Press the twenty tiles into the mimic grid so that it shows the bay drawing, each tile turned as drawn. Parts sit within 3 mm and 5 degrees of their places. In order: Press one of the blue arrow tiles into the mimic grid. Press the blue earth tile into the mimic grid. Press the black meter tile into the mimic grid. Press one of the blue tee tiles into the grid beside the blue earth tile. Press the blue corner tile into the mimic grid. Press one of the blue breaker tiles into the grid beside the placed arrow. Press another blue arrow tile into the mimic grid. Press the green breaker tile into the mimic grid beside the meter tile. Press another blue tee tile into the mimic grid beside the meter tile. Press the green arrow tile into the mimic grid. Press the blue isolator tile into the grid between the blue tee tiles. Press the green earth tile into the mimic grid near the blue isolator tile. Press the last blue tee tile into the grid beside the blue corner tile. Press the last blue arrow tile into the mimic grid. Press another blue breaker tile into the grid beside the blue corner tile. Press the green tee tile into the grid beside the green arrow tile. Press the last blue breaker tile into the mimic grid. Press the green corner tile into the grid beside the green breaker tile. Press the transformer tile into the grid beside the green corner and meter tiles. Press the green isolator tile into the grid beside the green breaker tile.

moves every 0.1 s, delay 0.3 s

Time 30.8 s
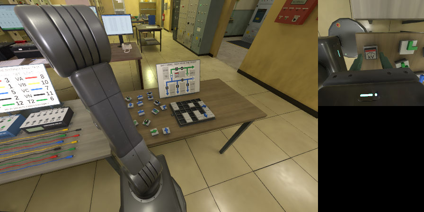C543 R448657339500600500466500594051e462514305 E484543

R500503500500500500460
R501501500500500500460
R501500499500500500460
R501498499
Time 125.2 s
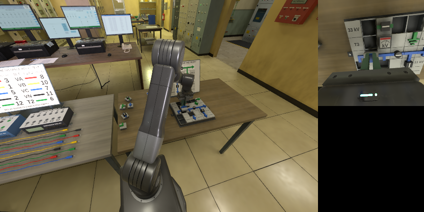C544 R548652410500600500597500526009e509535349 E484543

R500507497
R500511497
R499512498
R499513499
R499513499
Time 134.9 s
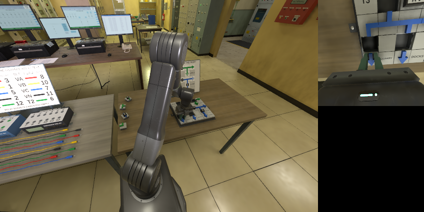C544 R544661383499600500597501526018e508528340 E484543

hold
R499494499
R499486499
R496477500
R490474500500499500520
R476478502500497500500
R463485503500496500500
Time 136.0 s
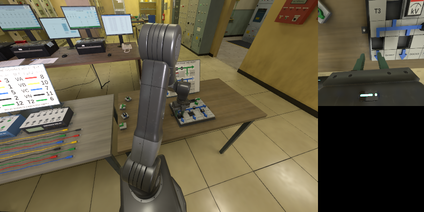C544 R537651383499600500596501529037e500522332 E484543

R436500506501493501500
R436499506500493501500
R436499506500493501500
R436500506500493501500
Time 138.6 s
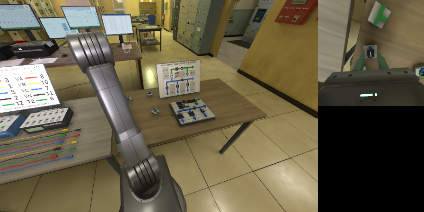C544 R433655393500600500577500564037e452528334 E484543

R501504498
R501509497
R501513497
R501513498
R501510499
R501507499500499500463
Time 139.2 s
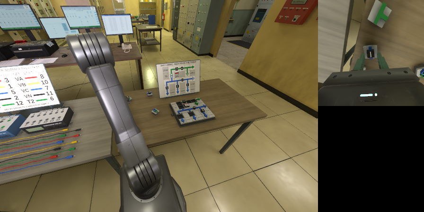C544 R433657392500600500577500564037e452528334 E484543

hold
hold
hold
hold
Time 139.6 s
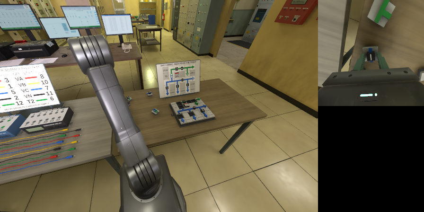C544 R433662392500600500577500564037e450530337 E484543

hold
R500498499
R500492499
R502484499
R507474499501501500500
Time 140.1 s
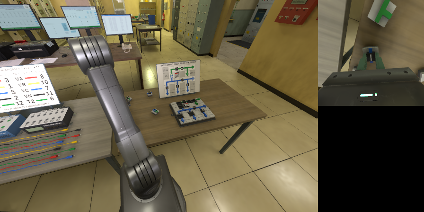C544 R433662392500600500577500564023e450531337 E484543

R514469499500502500500
R528471499500504500500
R544479499500505500500
R558488498500506500500
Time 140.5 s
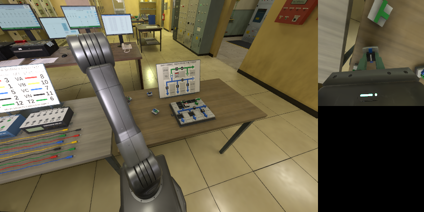C544 R434656392500600500577500564023e453527333 E484543

R566495498500507500500
R569499498500508500500
R570500497500508499500
R570500497500508499500
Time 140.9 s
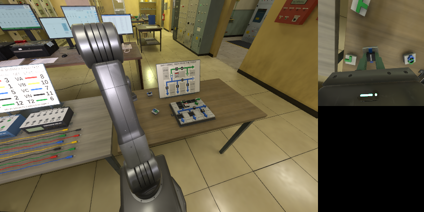C544 R451647392499600500581500558023e464522328 E484543

R570500497500508499500
R570500498500508499500
R570500498500508499500
R570500498500508499500
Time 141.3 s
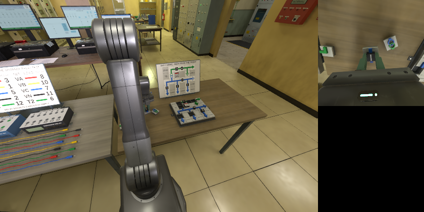C544 R480646392499600500587501549023e476520329 E484543

R570500498500508499500
R568502497500508499500
R564505498500507499500
R552508499500506499500
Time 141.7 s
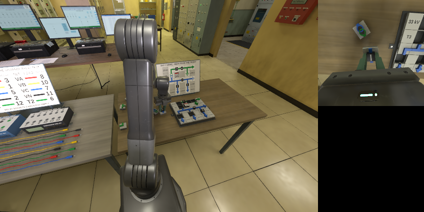C544 R510647391499600500592501538023e489520331 E484543

R538510499500504499500
R521509499500503499500
R509506499
R502503499
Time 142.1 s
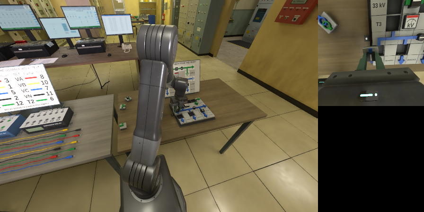C544 R536649391499600500596501528023e501524335 E484543

hold
hold
hold
hold
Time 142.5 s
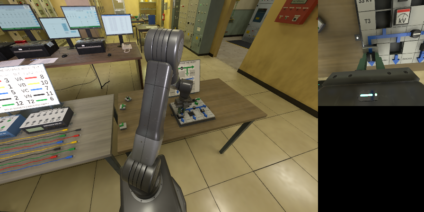C544 R542652391500600500597500526023e505526338 E484543

hold
R497499499
hold
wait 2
R500503499
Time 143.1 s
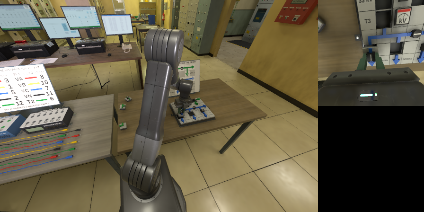C544 R542652391500600500597500526023e505526338 E484543

R500507499500499500500
R499511498
R499512499
R499513499
R499513499
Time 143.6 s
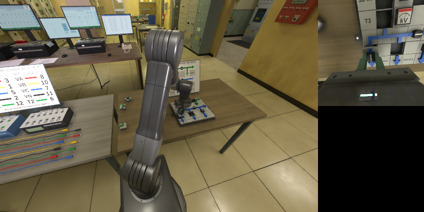C544 R542653391500600500597500526023e505527339 E484543

R499510499
R499507499500500500510
R499504499500500500508
hold
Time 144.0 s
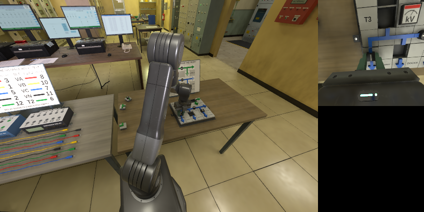C544 R541659390500600500596500526023e506529342 E484543

hold
hold
hold
hold
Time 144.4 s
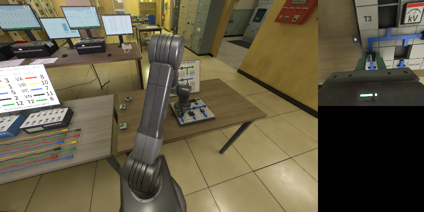C544 R541661390500600500596500526033e507530344 E484543

hold
R500493499
R499486499
R495477500
R489474501500501500492
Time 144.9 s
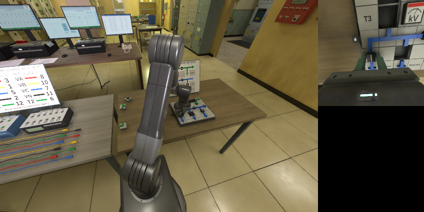C544 R541661390500600500596500526031e507530344 E484543

R475478505
R460486508500501500500
R446493511500502500500
R437497512500503500500
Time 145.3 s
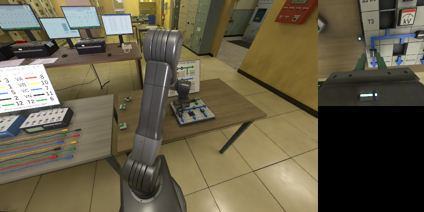C544 R538652391500600500597500526031e504526339 E484543

R432499513500503500500
R431499514
R432500514501502501500
R432500514501503501500
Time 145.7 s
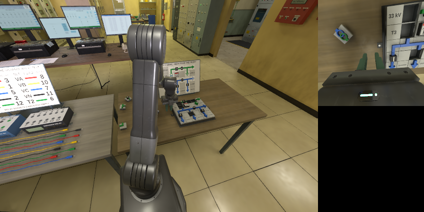C544 R515650396500600500597500523023e493524337 E484543

R432499513500503501500
R431499514500503501500
R432500514
R432500514500502500500
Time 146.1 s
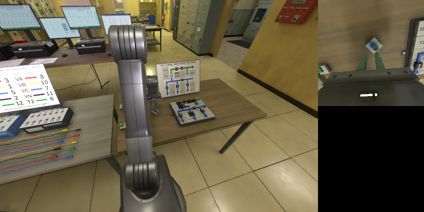C544 R486650402500600500598500519023e480524337 E484543

R432499514500503500500
R432499514501503501500
R434502513501502501500
R438505513500502501500
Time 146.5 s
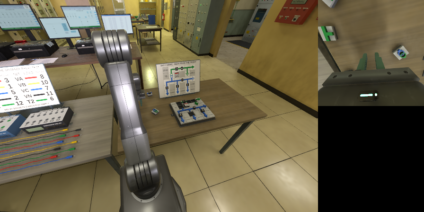C544 R457650407501600500599499516023e466527340 E484543

R450508511500502501500
R464510508
R480509504501501501500
R492507501
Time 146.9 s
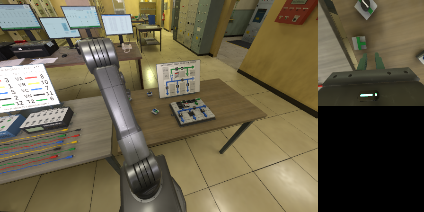C544 R433651412501600500599499512023e452533343 E484543

R499503500
hold
hold
hold
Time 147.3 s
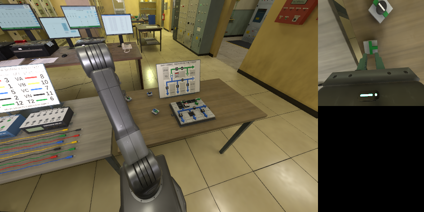C544 R422655414500600500599500511023e446538345 E484543

hold
hold
R502499499
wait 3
R501504499
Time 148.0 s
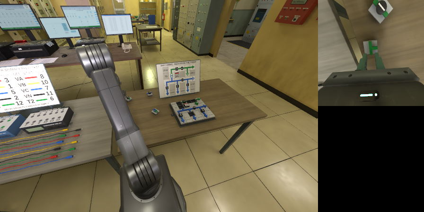C544 R423655414500600500599500511023e446538345 E484543

R501510498499500500500
R500514497
R500513498
R500510498
R501507499500500500477
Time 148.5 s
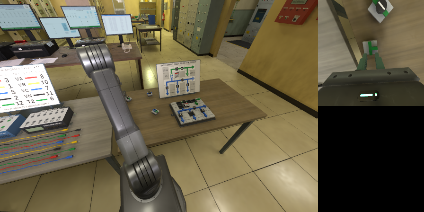C544 R423656414500600500599500511023e446539346 E484543

hold
hold
hold
hold
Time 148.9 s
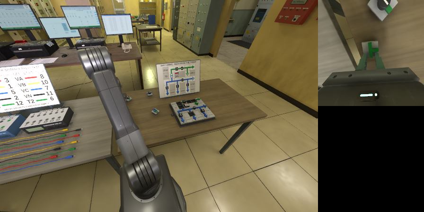C544 R423661414500600499599500511023e445541348 E484543

hold
R500498500
R500492500
R502484499
R507474500501501500500
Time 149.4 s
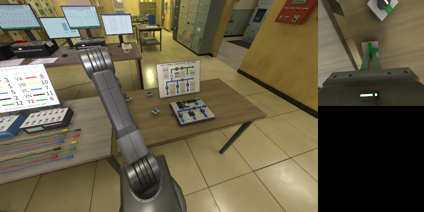C544 R423662414500600499599500511009e445541348 E484543

R514469501501504500500
R529471503500508500500
R544478505499512500500
R557488508500515500500
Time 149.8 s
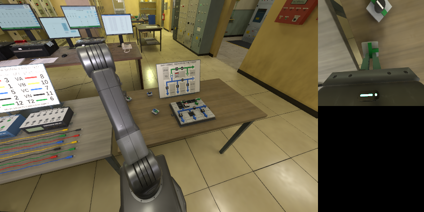C544 R424654414500600500600500510009e447538346 E484543

R565496508500517500500
R570499509500518500500
R570499509500518499500
R570499508500518499500
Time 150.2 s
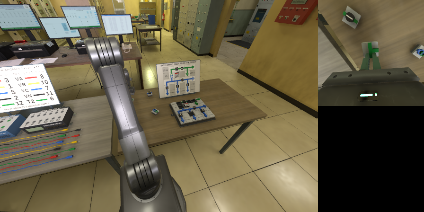C544 R444647417500600500600500491009e457533344 E484543

R569499508500519499500
R569500509500519499500
R569500509500518499500
R569500509501518500500
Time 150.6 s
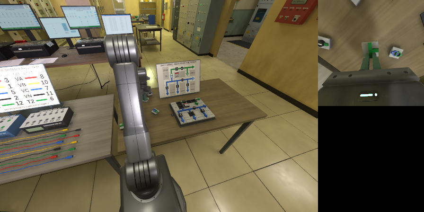C544 R470647421500600499595500468009e470531347 E484543

R569499509501519500500
R569499509500519499500
R569499509500518499500
R569499508500518499500
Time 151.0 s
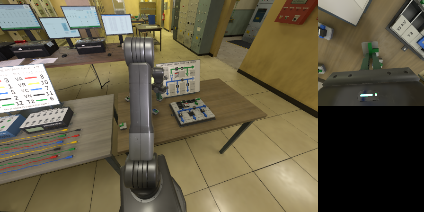C544 R499647425499600500582500443009e484534352 E484543

R568499508500518499500
R568499509500518499500
R568500509501518499500
R566502508501518500500
